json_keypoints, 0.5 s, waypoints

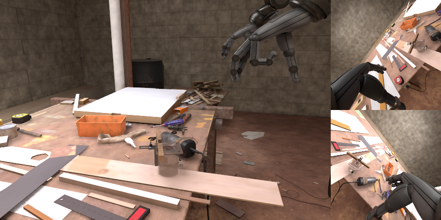R 514 -179 1114, 0 0 -100, 100 0 0, 81, tips 13 -10 103, 18 89 104, 3 90 105, -11 90 102. L 475 254 1109, 0 0 -100, -100 0 0, 81, tips 13 11 103, 20 -89 104, 5 -89 105, -9 -33 59. Camera 531 717 1175, 26 -92 -28, -96 -27 -1
{"right": {"points": [514.3, -179.5, 1234.1, 464.0, -179.4, 1114.2, 564.6, -179.5, 1114.1], "thumb": [12.5, -10.3, 103.3], "index": [17.8, 89.0, 104.3], "middle": [3.3, 89.6, 105.3], "ring": [-10.6, 89.9, 102.2]}, "left": {"points": [474.9, 254.1, 1229.3, 424.5, 254.1, 1109.3, 525.1, 254.1, 1109.3], "thumb": [12.6, 10.6, 103.2], "index": [19.9, -88.9, 104.3], "middle": [5.3, -89.5, 105.3], "ring": [-8.7, -33.1, 59.2]}}

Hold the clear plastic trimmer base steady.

{"right": {"points": [512.0, -175.9, 1203.2, 474.5, -155.5, 1080.3, 573.8, -169.2, 1088.9]}, "left": {"points": [474.9, 254.0, 1229.2, 424.5, 254.0, 1109.2, 525.1, 254.0, 1109.2], "thumb": [12.6, 10.3, 103.3], "index": [20.0, -88.9, 104.3], "middle": [4.9, -89.5, 105.3], "ring": [-8.7, -34.2, 55.9]}}
